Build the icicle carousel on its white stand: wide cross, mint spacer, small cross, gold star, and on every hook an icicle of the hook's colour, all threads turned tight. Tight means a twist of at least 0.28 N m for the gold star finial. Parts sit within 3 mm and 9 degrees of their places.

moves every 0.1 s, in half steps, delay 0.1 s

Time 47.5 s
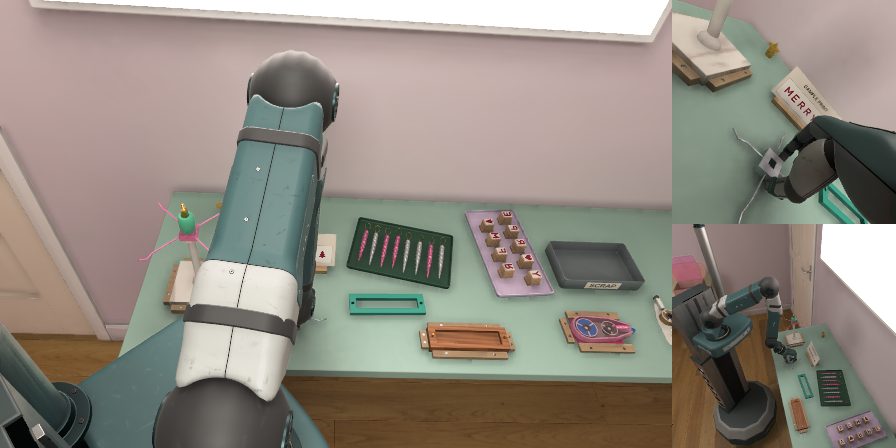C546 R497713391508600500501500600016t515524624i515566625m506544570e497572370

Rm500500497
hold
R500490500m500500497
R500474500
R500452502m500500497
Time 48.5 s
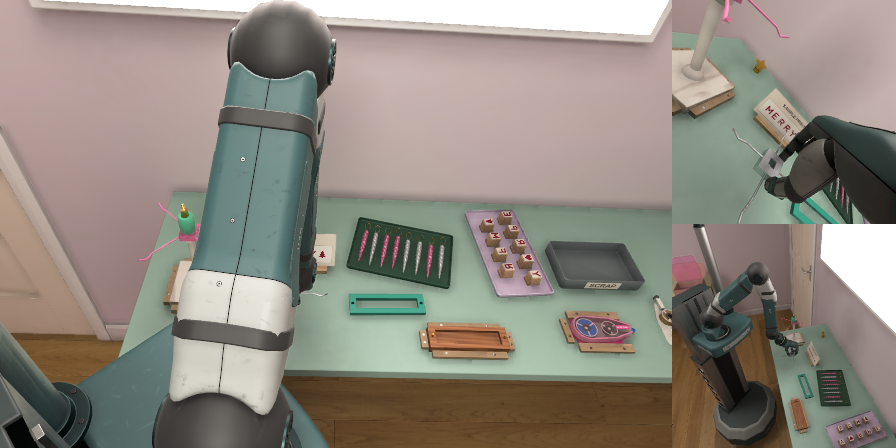C546 R497691397508600500500500600016t515524624i515566625m506544563e494549354

R494414568498496500500
R494414570498496500500
R494416570
R494416570500498500500
R495416572
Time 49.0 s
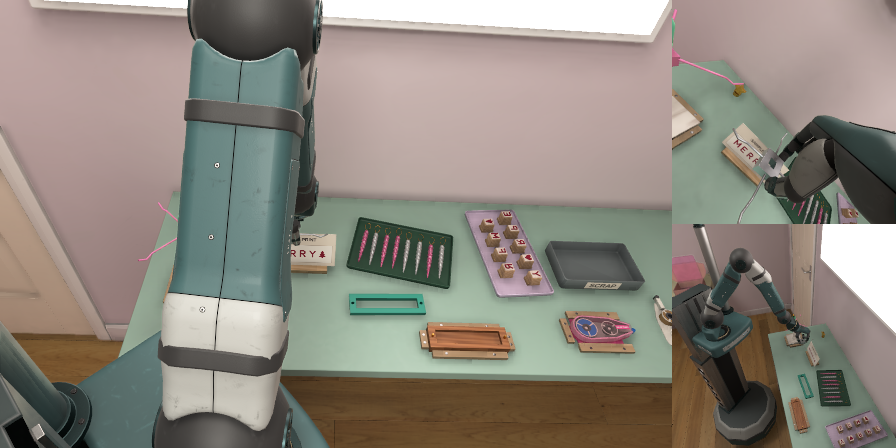C546 R495668416509600499497502600016t515524624i515566625m506545563e492538342

R495416572502498500500
R496418568
R496422566
R499432558
R500448542502500500500
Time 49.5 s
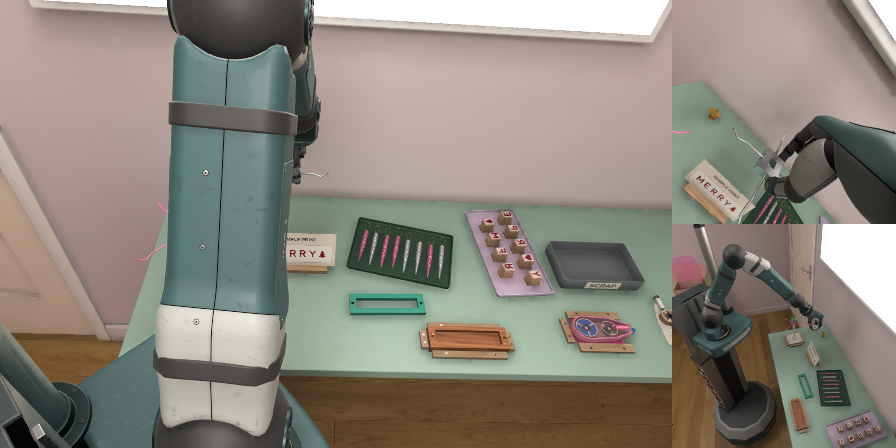C546 R494645435508600499495501600016t515524624i515566625m506545563e491536339

R500468526
hold
R500498502
hold
hold
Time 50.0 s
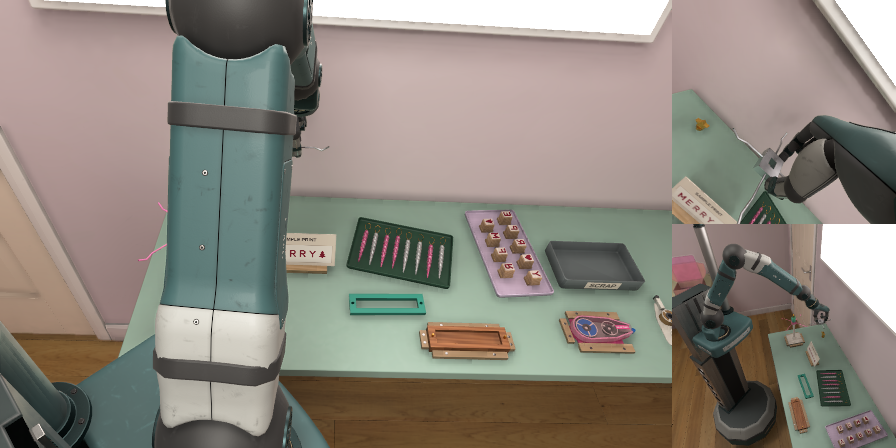C546 R494640439508600500495500600016t515524624i515566625m506545563e490536339

B497500500
B487500499
B474500498
B461500498
B451500497
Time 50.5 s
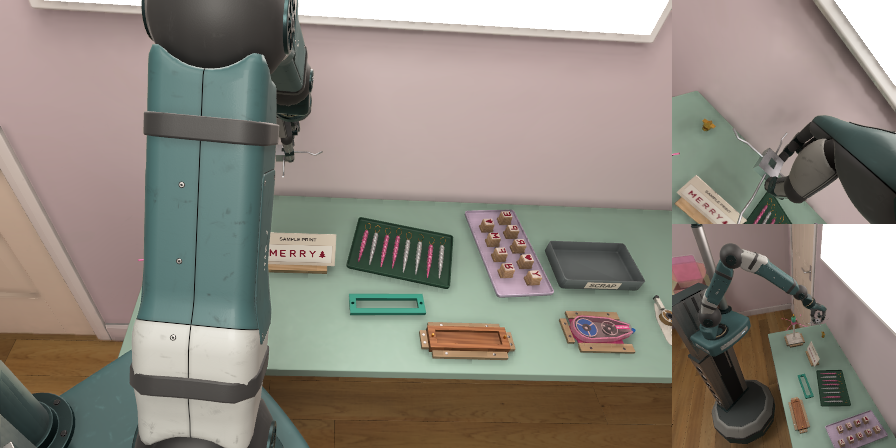C546 R487640432508600500496500600016t515524624i515566625m506545563e483536332

B443500496
B439500496
B438500496
B441500496
B447500497
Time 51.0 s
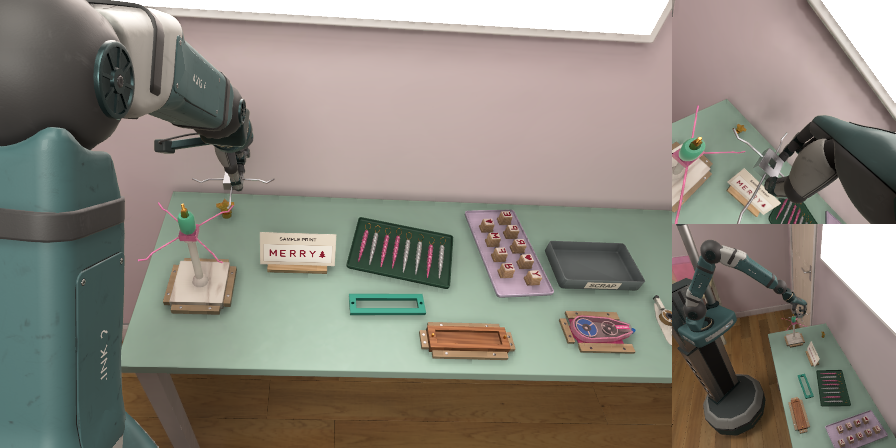C546 R466640409508600500497500600016t515524624i515566625m506545563e461536309

B456500498
B467500498
B480500499
hold
hold
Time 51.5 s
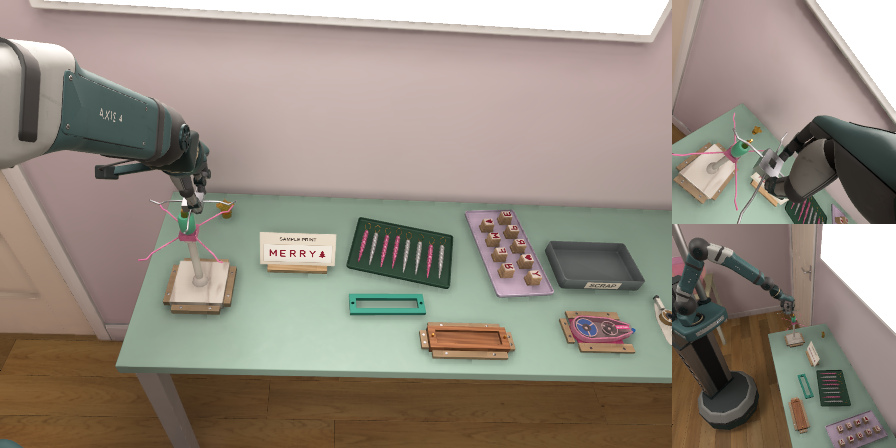C546 R456640398508600500498500600016t515524624i515566625m506545563e450536298

hold
hold
hold
hold
hold
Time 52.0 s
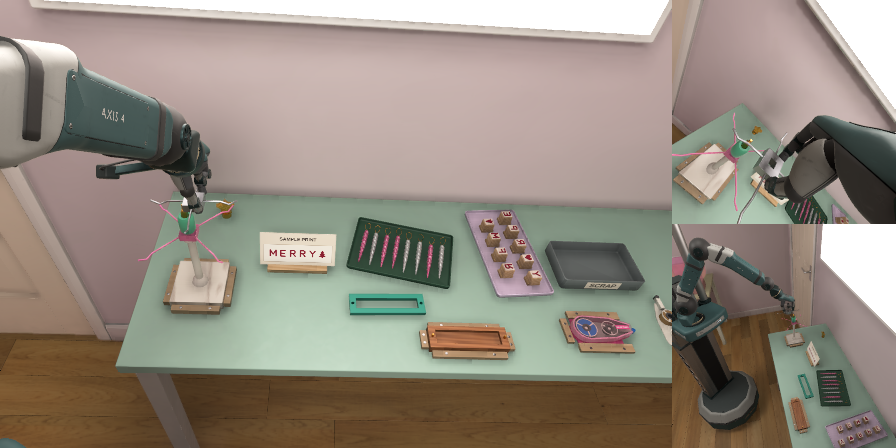C546 R456640399508600500497500600016t515524624i515566625m506545563e450536299

R492500519
R484500539502498500500
R481510548500496500500
R482520546498496500500
R489526529
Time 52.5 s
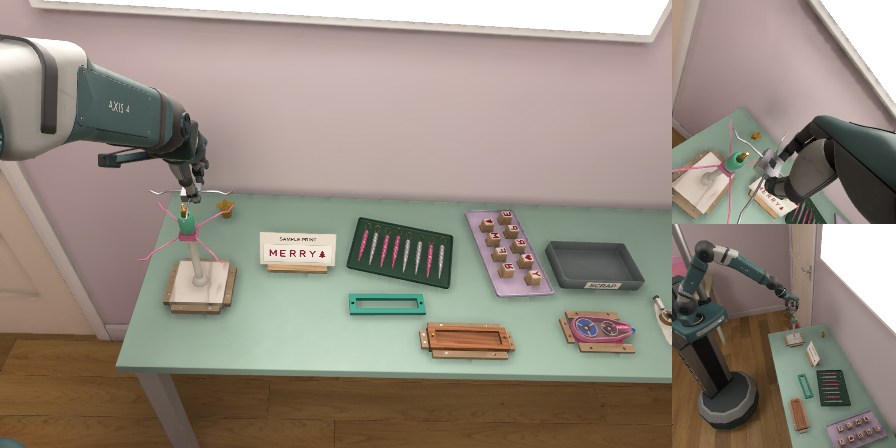C546 R453642408508600500495501600016t515524624i515566625m506545563e450541306

R495530510
R498520500
hold
R500500498
hold
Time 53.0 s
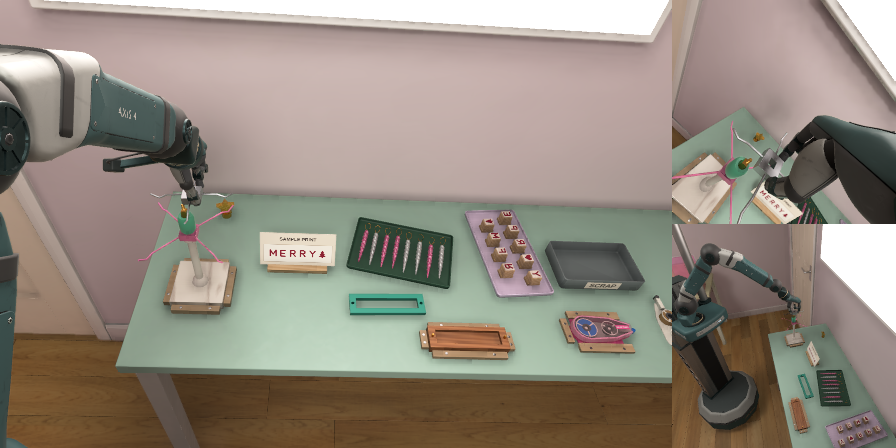C546 R452646410508600500495501600016t515524624i515566625m506545563e449543308

hold
hold
R484502499500496498500
R470504499500492498500
R474510500500492498500
R484518499
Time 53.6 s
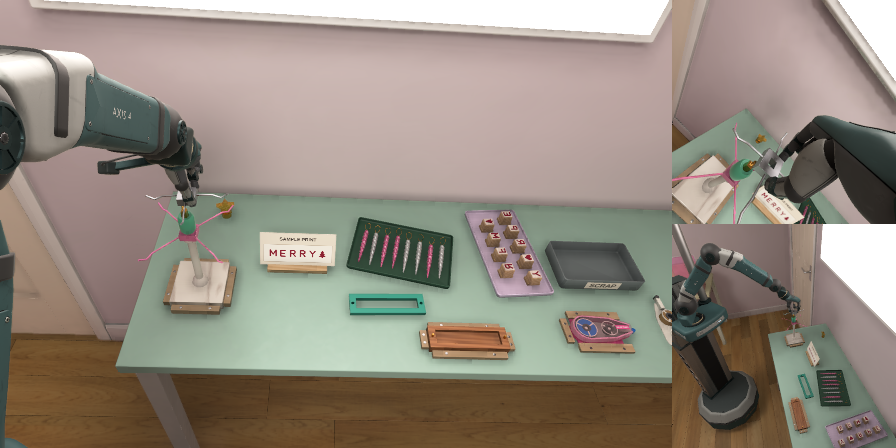C546 R448647409509600500491500600016t515524624i515566625m506545563e448544309

R494522499
R498520500
R498518500
R500518500
R500520500
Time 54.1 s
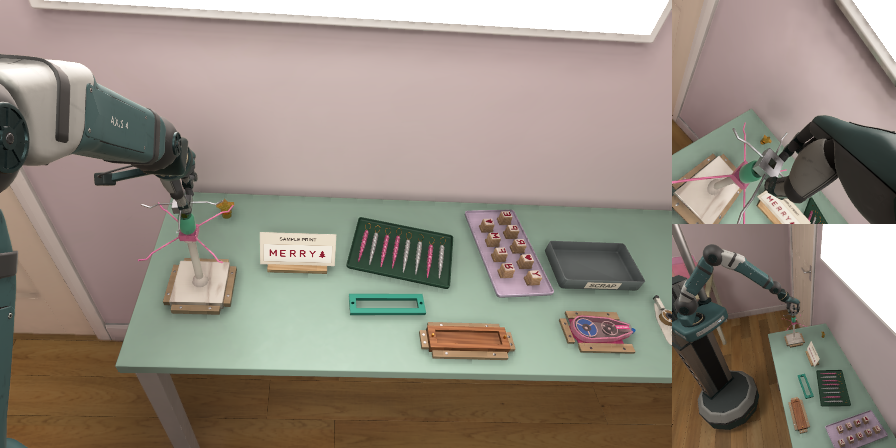C546 R447652409509600500490500599016t515524624i515566625m506545563e448546311

R500518500
R500510498
hold
hold
R500500500
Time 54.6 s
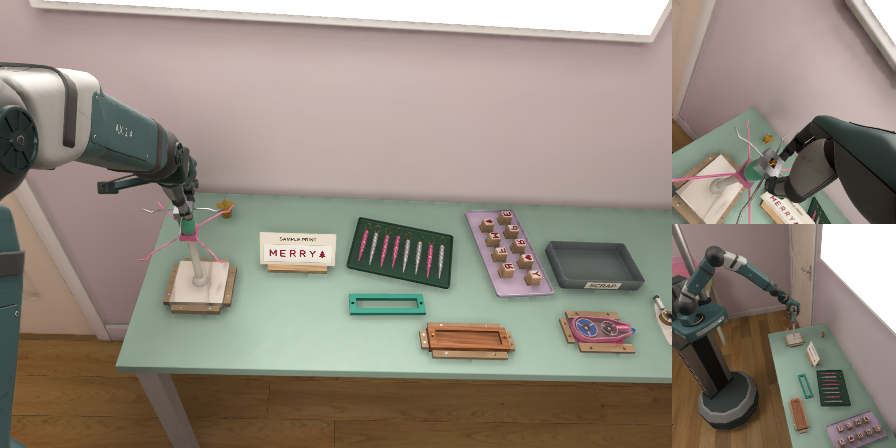C546 R447655409509600500490500600016t515525624i515566625m506545563e448547312

hold
hold
R500504498500496498500
R500508498502494496500
hold
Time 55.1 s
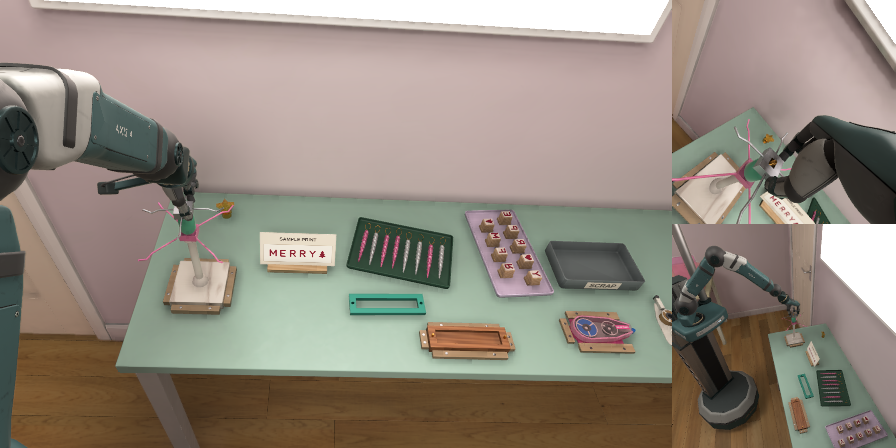C546 R447656409510599501488500599016t515525624i515566625m506545563e448547313

hold
hold
R500502500t500508498i501493498
Rt499500500i500499500
Rt500498500i500502500
Rt500496500i500504500
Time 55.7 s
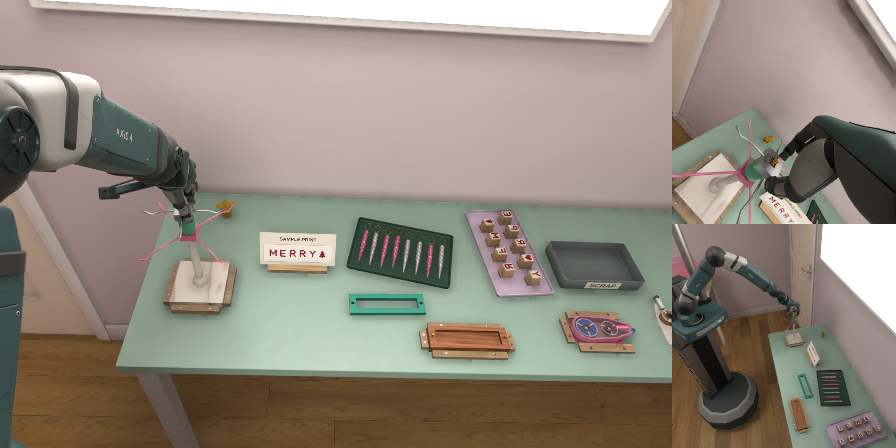C546 R447657409511599502488500599017t515524624i515568625m506545563e448547313

Rt500492500i500509500m500499503
Ri500509500m500500506
Rt500496500i500505500m500500506
Rm500500506
R500492500m500499505
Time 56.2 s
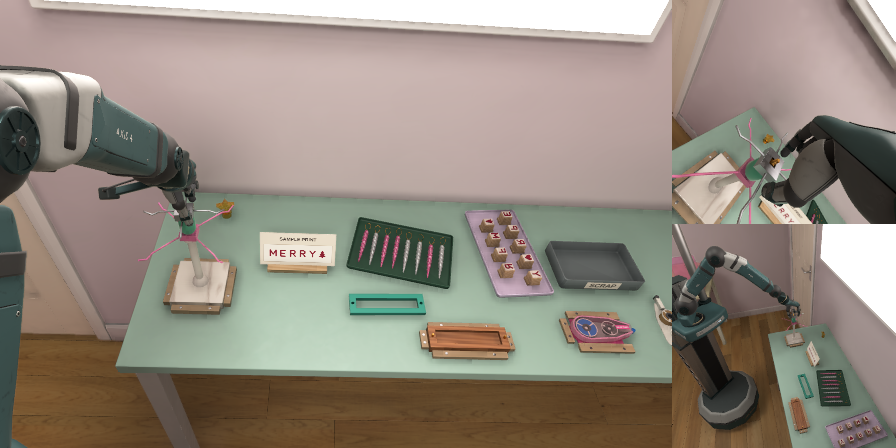C546 R447657409511599502488500599029t515516624i515577625m506544569e448547313

R500478498m500499504
R499464492
R496452482498496498500
R492452459498492496500m500500501
R485462428499486492500
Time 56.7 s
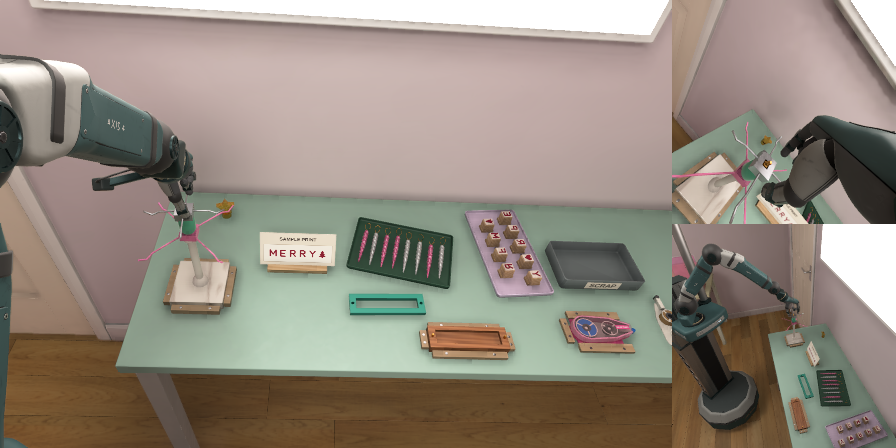C546 R446648407512599502486500599029t515516624i515577625m506543574e447541306

R480468410499482490500
R479468404499480490500
R479468406499480490500
R480470410499482490500
R483474422499484492500
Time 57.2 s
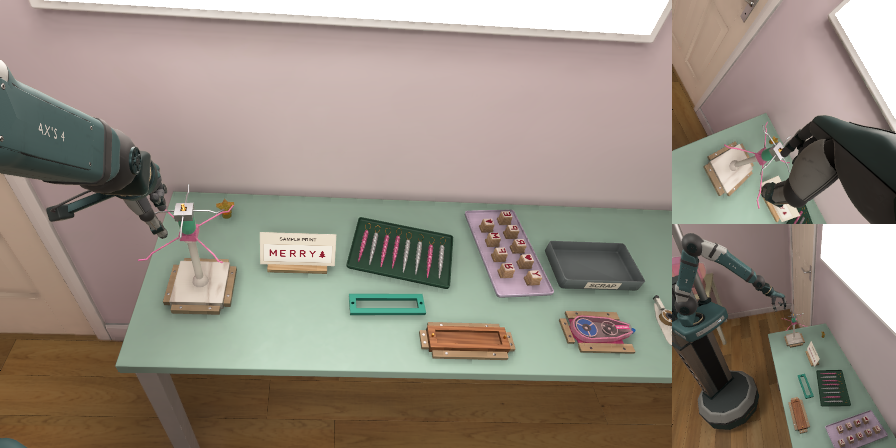C546 R442639382521598505469502595029t515516624i515577625m506543574e445529284

R485480442501488494500
R491488465
R495496486498498498500
R498500498498498500500
hold
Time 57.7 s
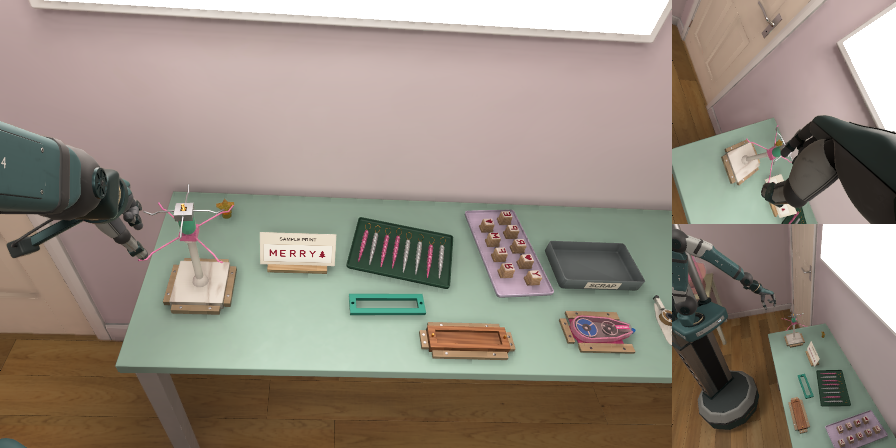C546 R439636372524597507462503593029t515516624i515577625m506543574e445526276

hold
B502500500
B509500502
B519500506
B530500509
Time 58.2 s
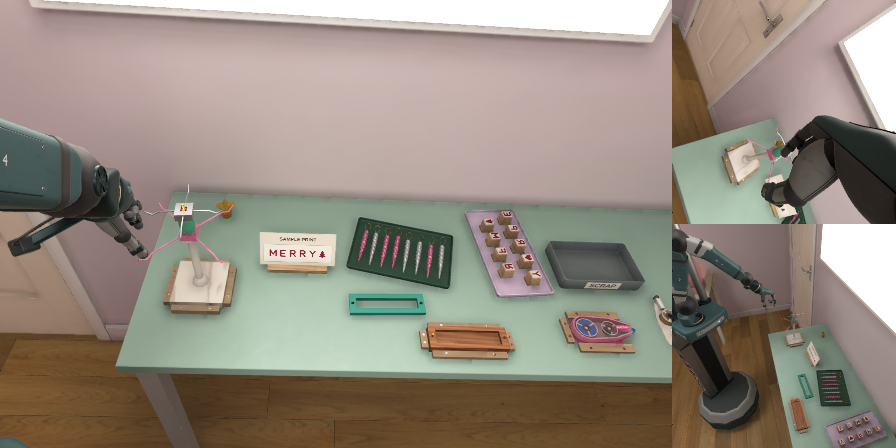C546 R440636373524597507462503592029t515516624i515577625m506543574e448526279

B539500512
B547501514
B554501517
B560501516
B563501517
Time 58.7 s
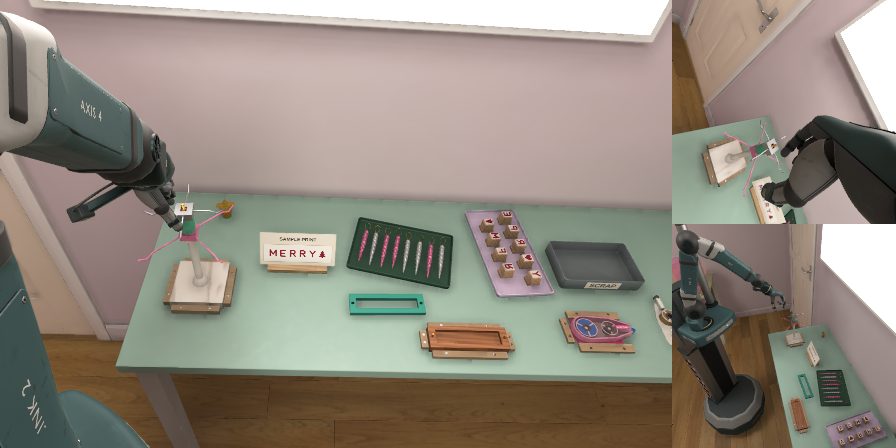C546 R451636391524597508457503590029t515516624i515577625m506543574e465526298

B566501519
B568501519
B568501519
B565501519
B561501517
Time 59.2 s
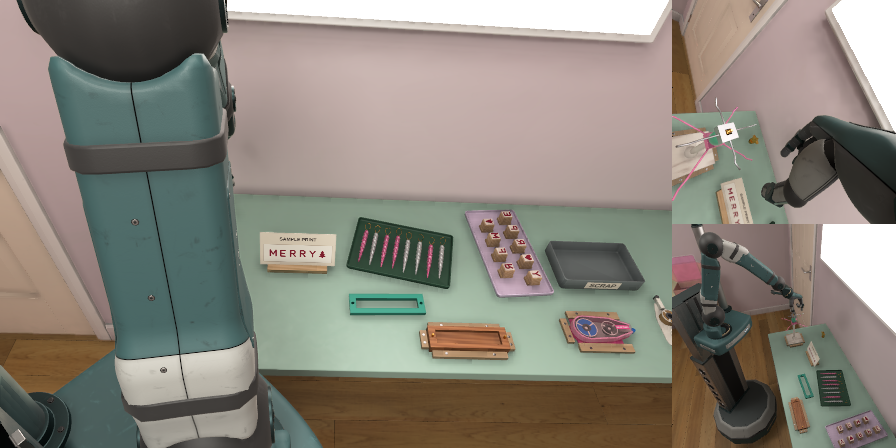C546 R467636418523597509451503587029t515516624i515577625m506543574e486526326

B557501516
B550501514
B543501512
B534501508
B525500506
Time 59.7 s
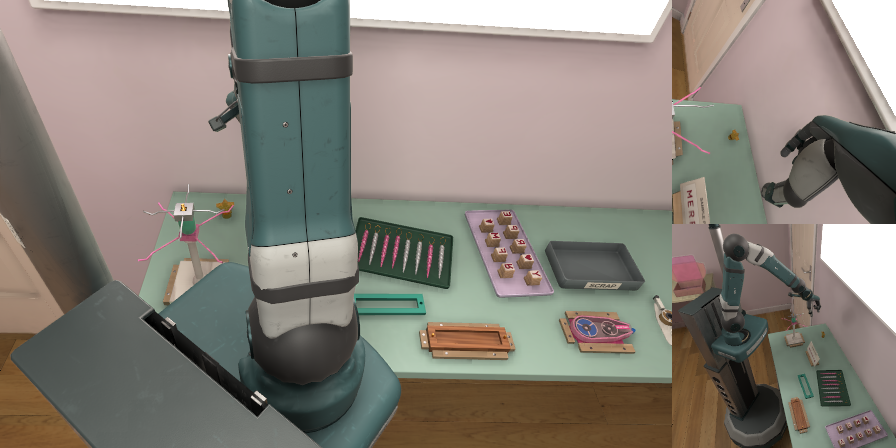C546 R476636438522597511446503584029t515516624i515577625m506543574e500526347

B514500503
hold
hold
hold
hold
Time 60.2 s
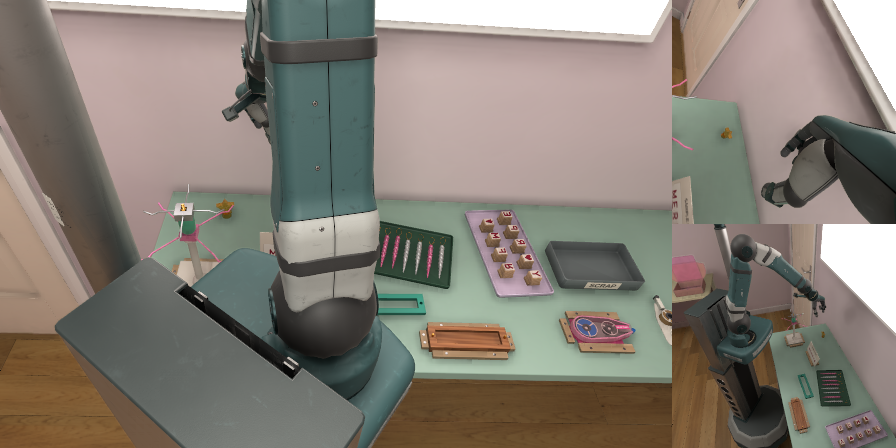C546 R478636442522597511445503584029t515516624i515577625m506543574e502526349

hold
hold
R490512501496494496500i501501500
R481528506493486491500
R473544512489480487500
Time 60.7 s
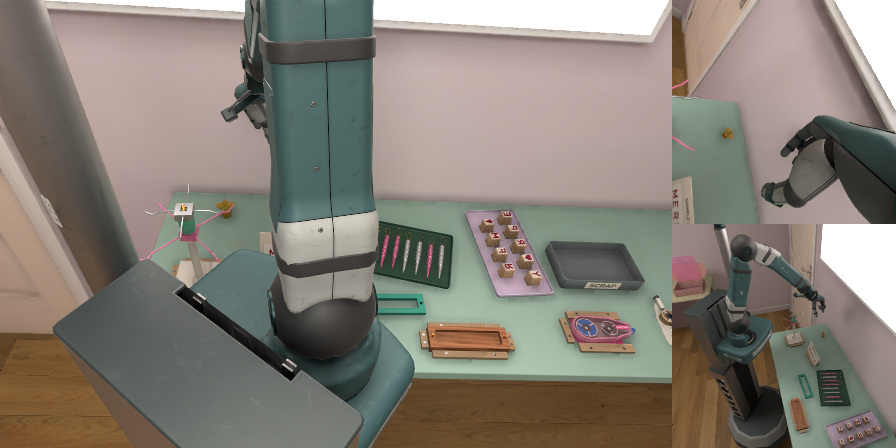C546 R477638442524597510443506582029t515516624i515577625m506543574e500527353

R465552513487476485500
R461556512485472485500
R461558512486470483500
R463558513487470485500
R463558513487472485500
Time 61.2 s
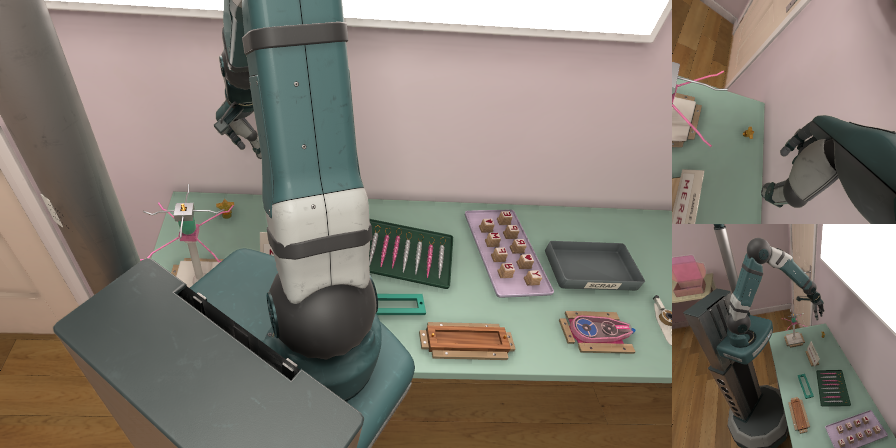C546 R468652446537593505427525563029t515516624i516578625m506543574e493535369

R462558515485472485500
R462556517487470485500
R462556517487470487500
R464554517487470487500
R466554521487470487500
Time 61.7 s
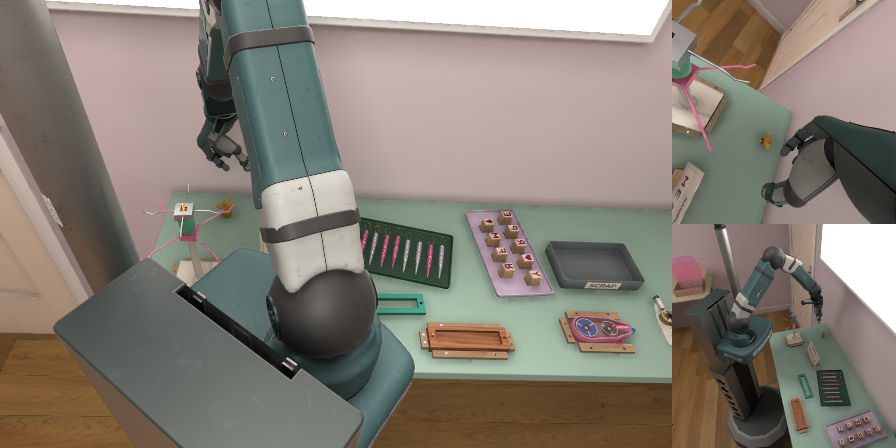C546 R459668450548588505418543537029t515516624i516578625m506543574e483549383

R468554523487470487500
R468552525487470489500
R468548525487470489500
R469546527487468489500
R471548527487468491500
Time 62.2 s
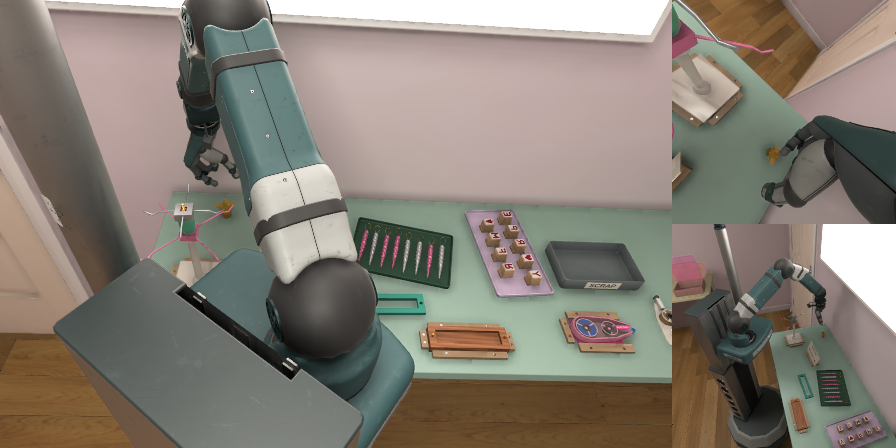C546 R450681457556582509417556506029t515516624i516578625m506543574e474568394

R474548526489472493500
R476546522489476493500
R485540515492484495500
R491534509496492498500
R498520504500496500500
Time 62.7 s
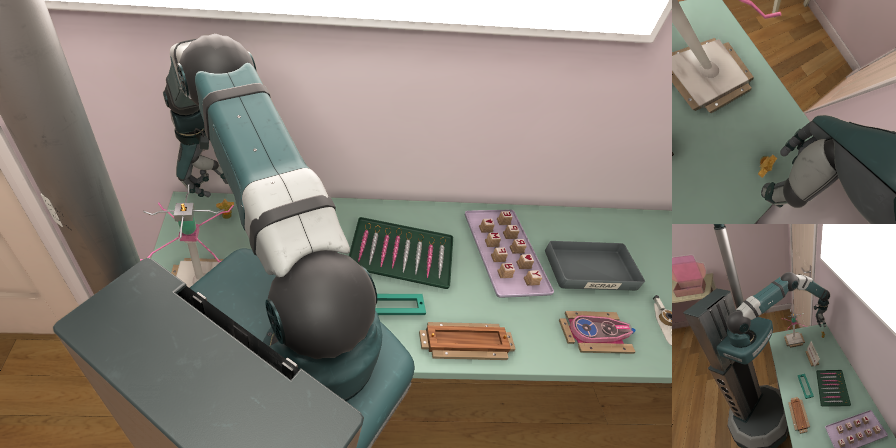C546 R444694463559580513422560483029t515516624i516578625m506543574e469586400

hold
hold
R500498500500500500500
hold
hold
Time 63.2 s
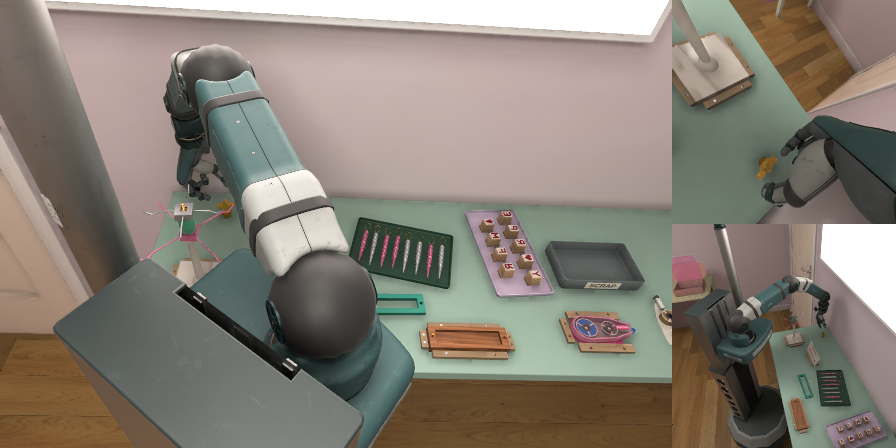C546 R444695464559580514422560482029t515516624i516578625m506543574e469587400

hold
R500518502
R499538506
R501546506500502500500
R506542503
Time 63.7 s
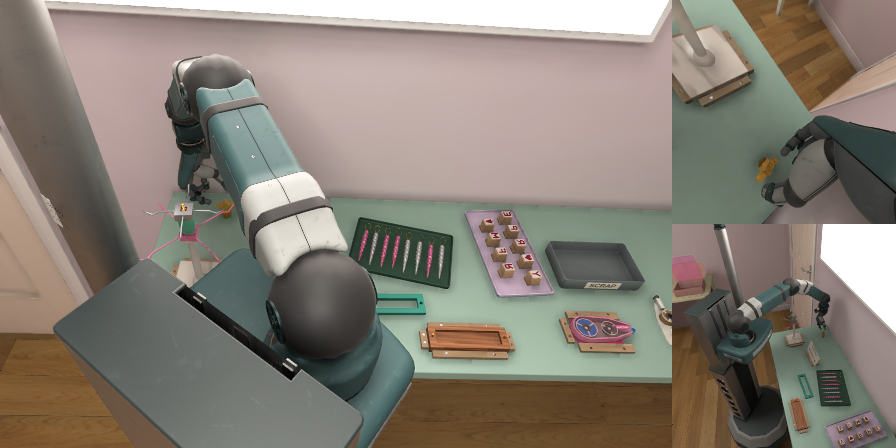C546 R444702464559580513422560482029t515516624i516578625m506543574e469593401

R510534501500502500500
R514526501500502500500
R510514503
hold
hold
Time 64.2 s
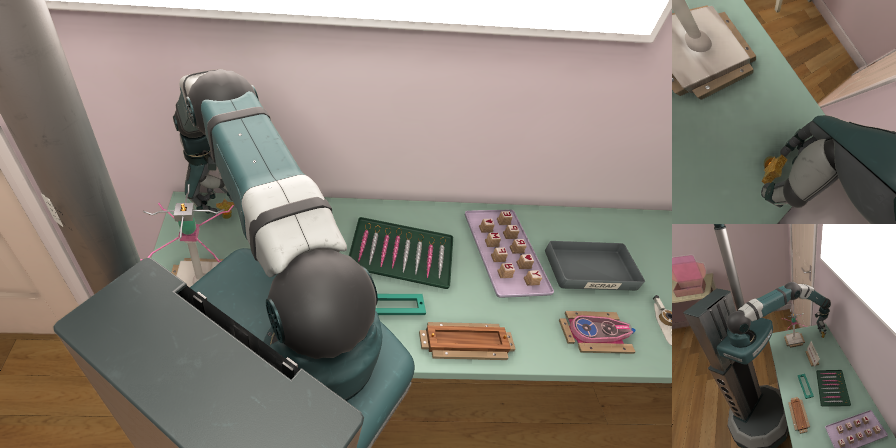C546 R446708465559580512422560483029t515516624i516578625m506543574e470597402

hold
Rt500505500i500496500
hold
Rt500505500i500496500
Rt500504500i500496500
Rt500504500i500496500
Ri500496500
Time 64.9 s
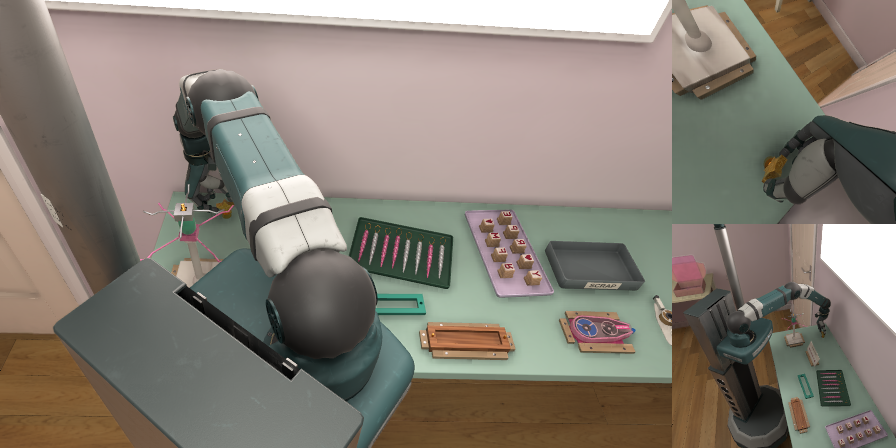C546 R446707465559580512422560483020t515523624i516572625m506543574e470597402

Rt500504500i500496500
Rt500502500i500498500
Rt500507499i500494499m500500498
Rt501511497i501489497m500500497
Rt501512497i501488497m500500497
Rt501514497i502487497m500500497
Ri501487497m500500497
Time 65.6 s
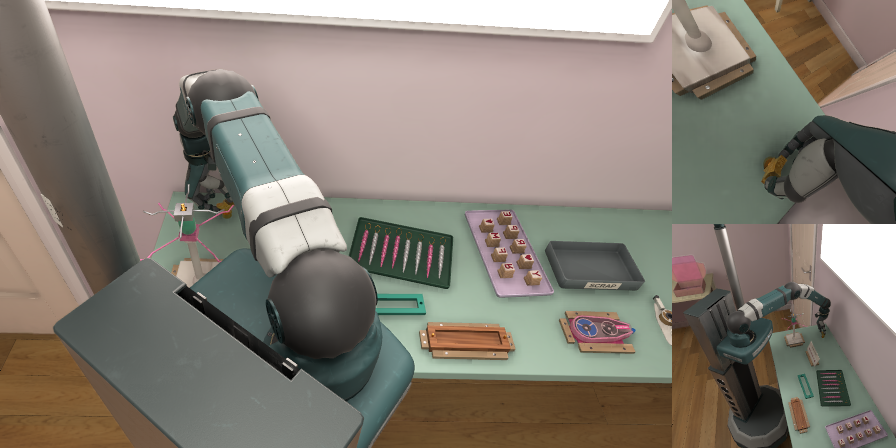C546 R446707465559580512422560483016t515525624i516569625m506543571e470597402

Rm500500497
Rm500500497
R500490500
R500474500m500500497
R498452498500496500500
